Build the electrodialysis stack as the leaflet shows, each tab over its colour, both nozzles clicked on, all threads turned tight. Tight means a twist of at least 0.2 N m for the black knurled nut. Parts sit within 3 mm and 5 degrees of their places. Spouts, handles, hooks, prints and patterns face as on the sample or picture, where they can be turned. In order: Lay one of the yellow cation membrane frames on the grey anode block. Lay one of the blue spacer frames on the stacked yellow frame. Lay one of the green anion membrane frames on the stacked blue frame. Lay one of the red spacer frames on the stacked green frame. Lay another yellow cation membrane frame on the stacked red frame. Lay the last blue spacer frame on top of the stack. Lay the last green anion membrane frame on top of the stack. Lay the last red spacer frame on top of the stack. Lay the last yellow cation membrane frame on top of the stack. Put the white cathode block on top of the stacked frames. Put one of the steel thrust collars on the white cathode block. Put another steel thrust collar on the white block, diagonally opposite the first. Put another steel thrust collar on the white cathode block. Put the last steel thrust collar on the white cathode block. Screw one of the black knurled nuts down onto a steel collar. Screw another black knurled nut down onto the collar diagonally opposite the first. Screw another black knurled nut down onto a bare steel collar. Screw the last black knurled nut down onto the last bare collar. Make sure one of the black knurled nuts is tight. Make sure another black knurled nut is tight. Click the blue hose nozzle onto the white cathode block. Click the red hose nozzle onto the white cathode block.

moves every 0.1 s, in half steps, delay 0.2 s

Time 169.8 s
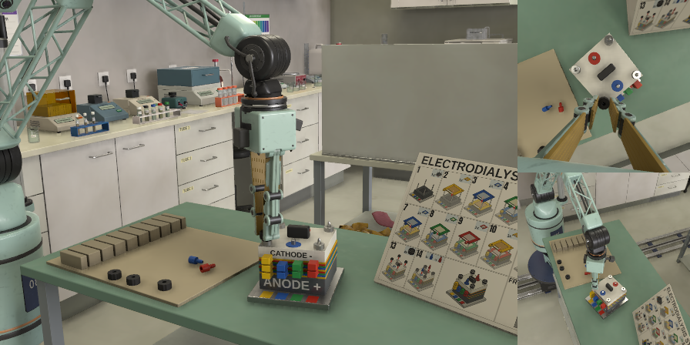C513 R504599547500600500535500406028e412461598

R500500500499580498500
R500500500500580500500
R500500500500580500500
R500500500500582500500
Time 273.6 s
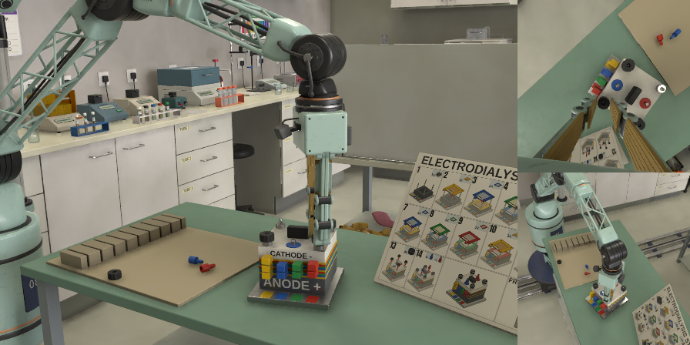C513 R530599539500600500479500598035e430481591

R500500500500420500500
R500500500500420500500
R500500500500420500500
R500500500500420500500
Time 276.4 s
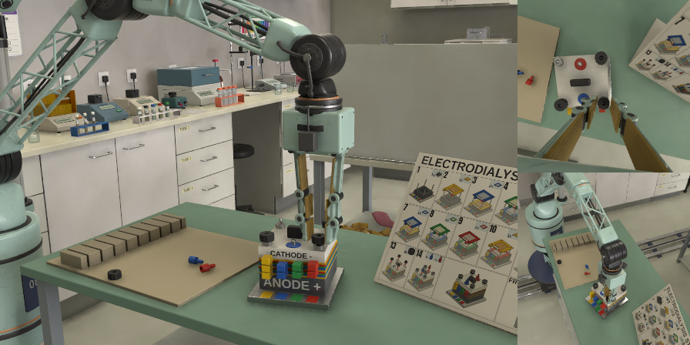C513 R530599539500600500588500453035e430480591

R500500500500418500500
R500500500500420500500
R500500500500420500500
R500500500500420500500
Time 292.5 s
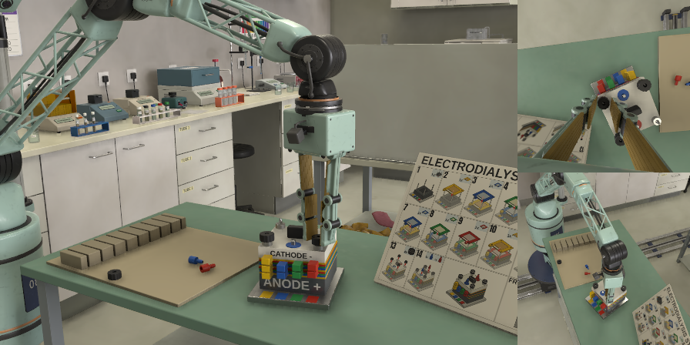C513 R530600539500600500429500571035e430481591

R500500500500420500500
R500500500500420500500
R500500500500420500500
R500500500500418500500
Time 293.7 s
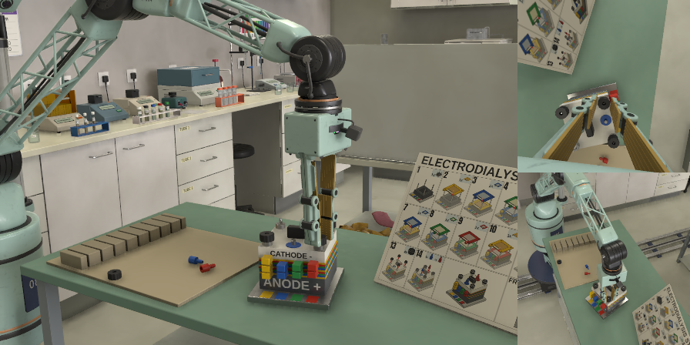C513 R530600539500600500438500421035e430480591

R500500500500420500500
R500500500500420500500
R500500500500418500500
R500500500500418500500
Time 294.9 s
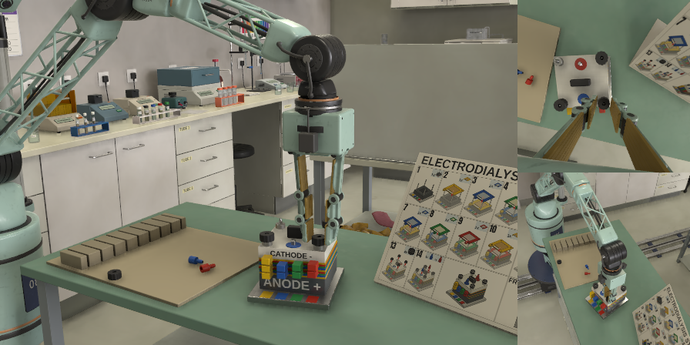C513 R530600539500600500592500460035e430481591

R500500500500418500500
R500500500500420500500
R500500500500420500500
R500502500500420500500
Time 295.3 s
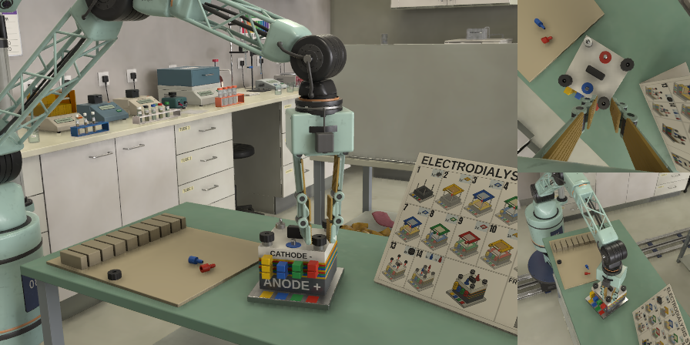C513 R530600539500600500599500511034e430481591

R500502500500418500500
R500500500500424500500
R500500500500452500500
R500500500500482500500
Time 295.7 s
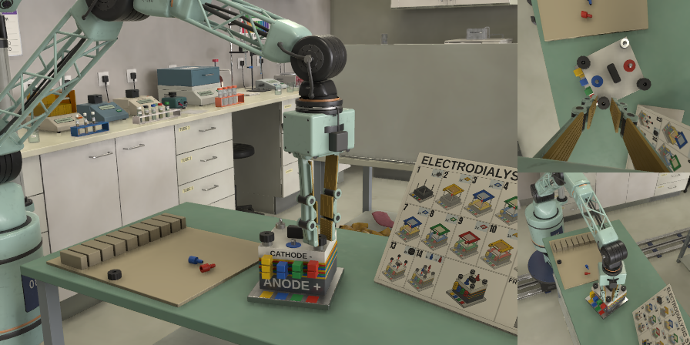C513 R530600539500600500572500569035e430481591

hold
hold
R500500500500506500487
R500500500500514500500
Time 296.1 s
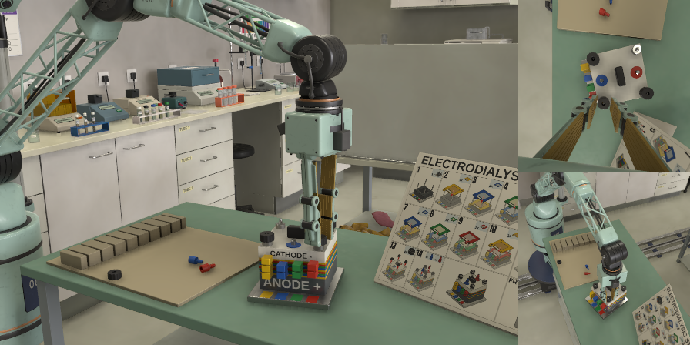C513 R530600539500600500561500579035e430481591

R500500500500540500500
R500500500500566500500
R500500500500578500500
R500502500500580500500
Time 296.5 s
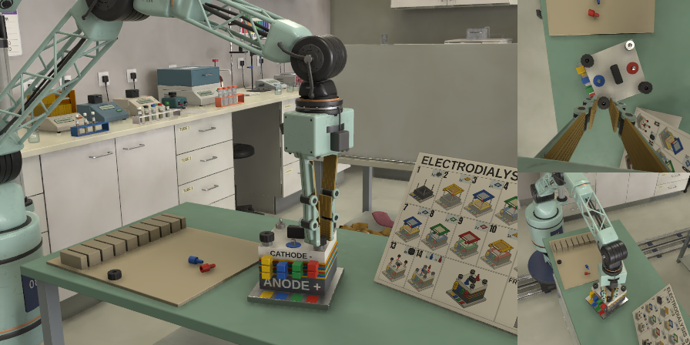C513 R530600539500600500571500570029e430481591

R500504500500582500500
R500504500500582500490
R500506500500582500500
R500508500500582500500
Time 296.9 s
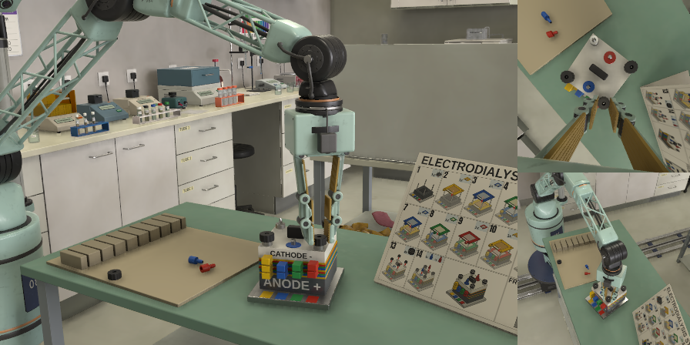C513 R530600539500600500599500513028e430481591

R500508500500582500500
R500510500500580500500
R500512500500580500500
R500512500500580500500
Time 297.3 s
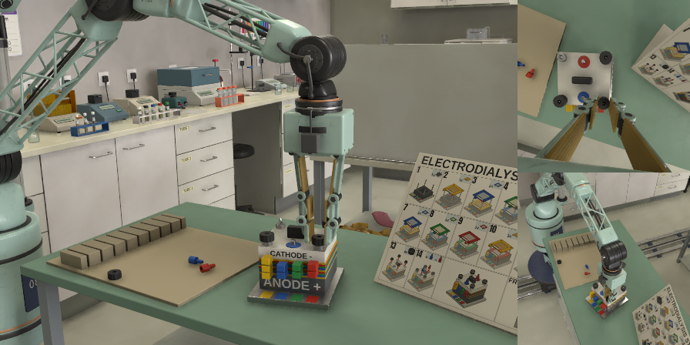C513 R530600539500600500589500455027e430481591

R500514500500582500500
R500514500500582500500
R500516500500582500500
R500518500500580500500
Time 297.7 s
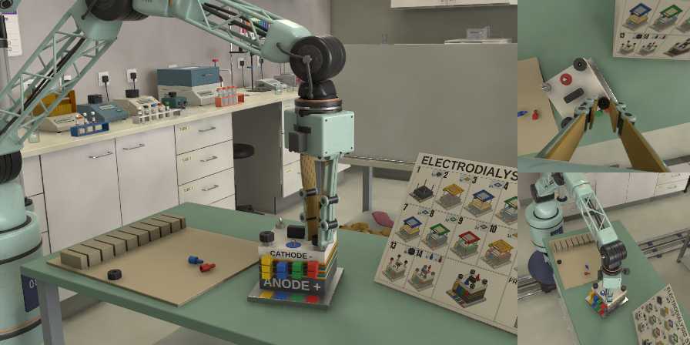C513 R530600539500600500550500413027e430481591

R500518500500580500500
R500520500500582500500
R500520500500582500500
R500520500500582500500
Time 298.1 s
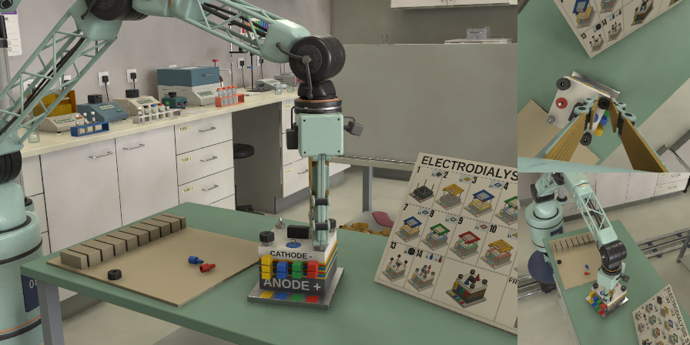C513 R530600539500600500494500400027e430481591

R500520500500580500500
R500520500500580500500
R500520500501582502500
R500520500501582502500
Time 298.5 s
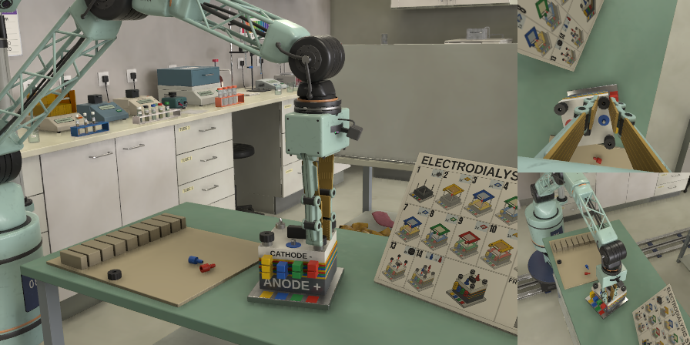C513 R530600539501600500440500420027e430480591

R500520500500582500500
R500520500500580500500
R500520500501580502500
R500520500501582502500
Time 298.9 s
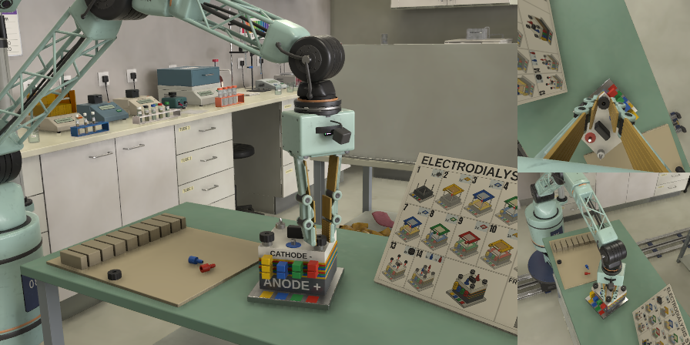C513 R530600539501600500406500467027e430480591

R500520500500582500500
R500520500500580500500
R500520500500580500500
R500520500500582500500
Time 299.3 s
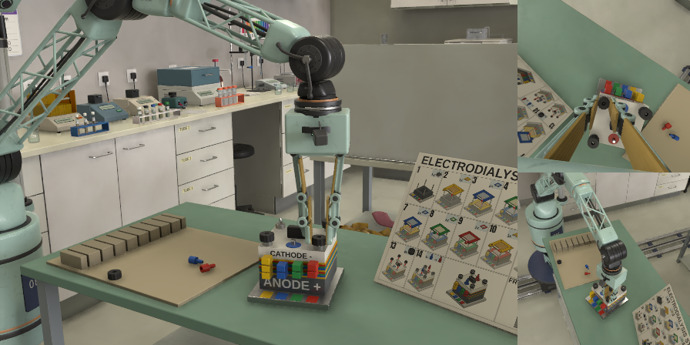C513 R530600539500600499403500525027e430480591

R500520500500582500500
R500520500500582500500
R500520500500580500500
R500520500500580500500
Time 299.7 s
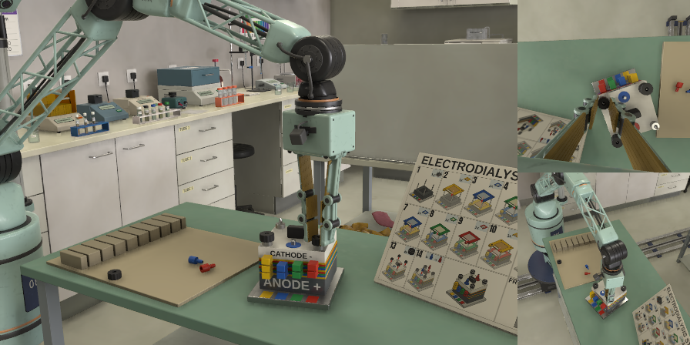C513 R530600539500600499433500574027e430481591

R500520500500582500500
R500520500500582500500
R500520500500580500500
R500520500500576500500
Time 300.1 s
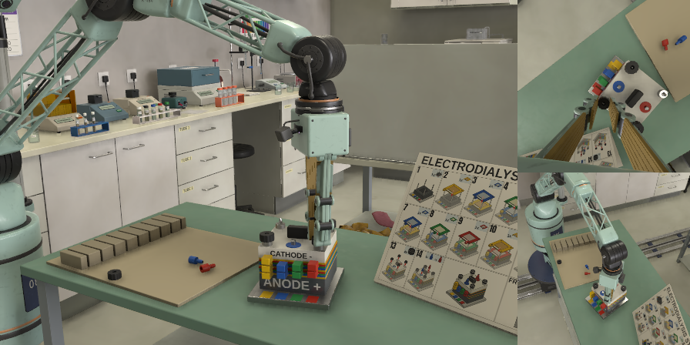C513 R530600539500600500478500598027e430481591

R500520500500548500500
R500520500500518500500
hold
hold
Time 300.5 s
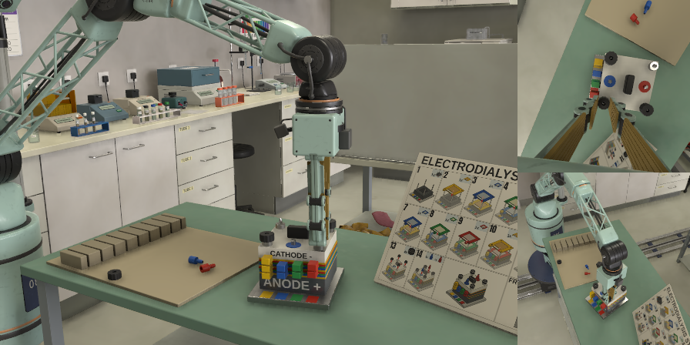C513 R530600539500600500528500596027e430481591

R500510500500494500510
R500502500500484500507
R500500500500458500500
R500498500500432500500
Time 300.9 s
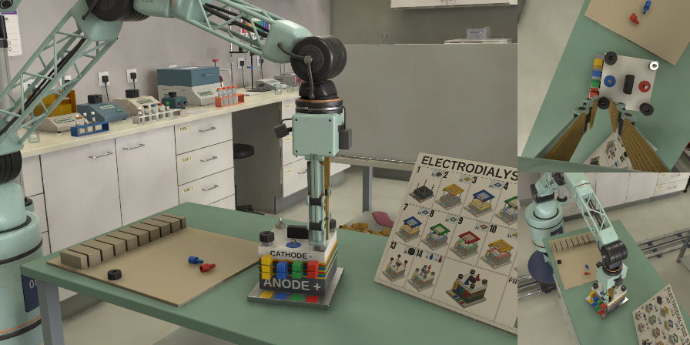C513 R530600539500600500527500596029e430481591

R500498500500420500500
R500500500500418500500
R500500500500418500500
R500498500502418499500
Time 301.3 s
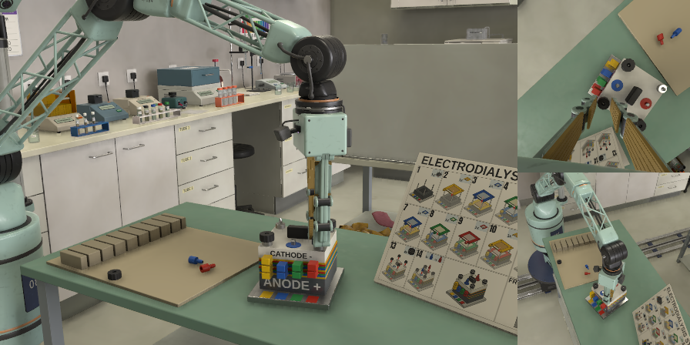C513 R530600539500600500487500599035e430481591

R500500500502418499500
R500500500500420500500
R500500500500420500500
R500500500500420500500
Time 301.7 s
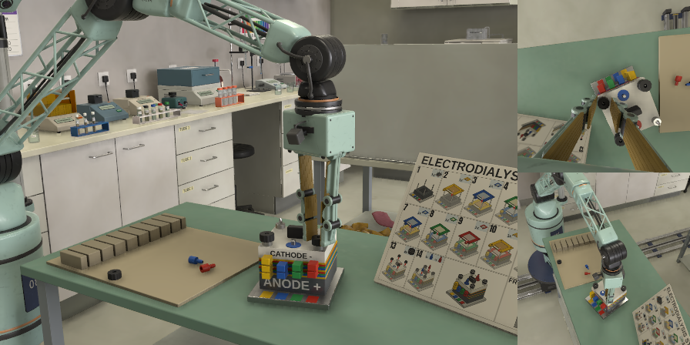C513 R530600539500600500429500570035e430481591

R500500500500418500500
R500500500500418500500
R500500500500420500500
R500502500500420500500
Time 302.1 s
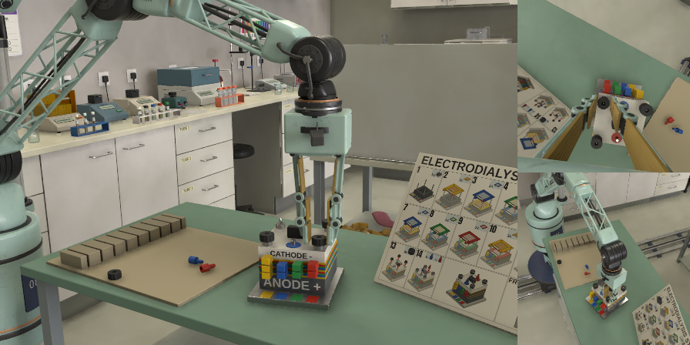C513 R530600539500600500404500526035e430481591

R500502500500420500500
R500498500500418500500
R502498499500418500500
R500500500500418500500
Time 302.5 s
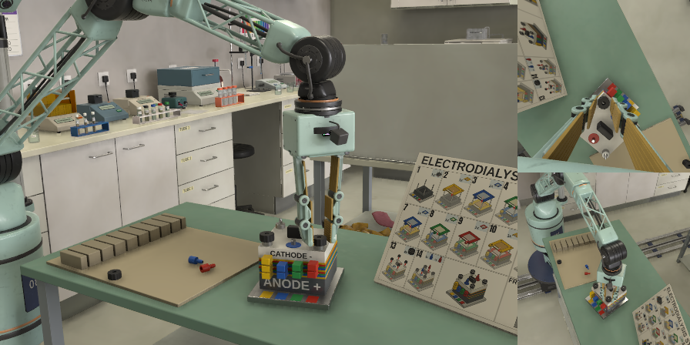C513 R530600539500600500407500462035e430480591

R500502500500420500500
R500502500500420500500
R500500500500420500500
R500500500500418500500
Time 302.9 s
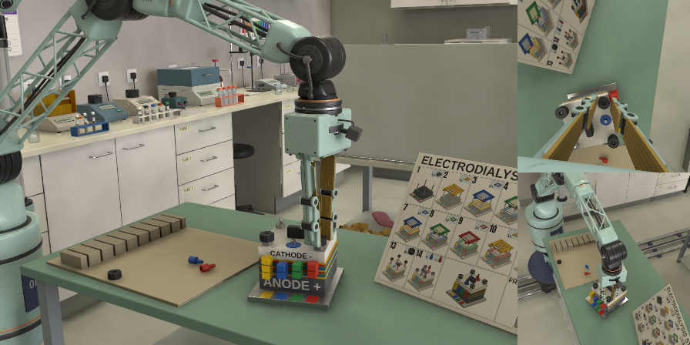C513 R530600539500600500444500417035e430481591

R500500500500418500500
R500500500500418500500
R500500500500420500500
R500500500500420500500
